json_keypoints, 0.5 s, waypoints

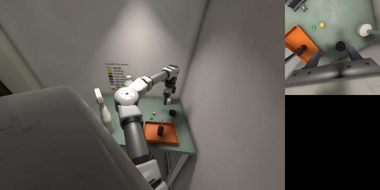R 746 341 1045, -1 1 -100, 93 36 -1, 79. Base. Head 46 35. Camera 231 63 1480, 57 59 -57, 72 -69 0
{"arm": {"points": [747.5, 339.6, 1164.9, 700.1, 323.3, 1045.2, 792.4, 358.7, 1044.6]}, "base": [0.0, 0.0, 0.000], "head": [0.805, 0.610]}

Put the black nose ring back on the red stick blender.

{"arm": {"points": [802.6, 292.3, 1058.4, 763.0, 262.1, 938.5, 839.6, 324.5, 938.2]}}
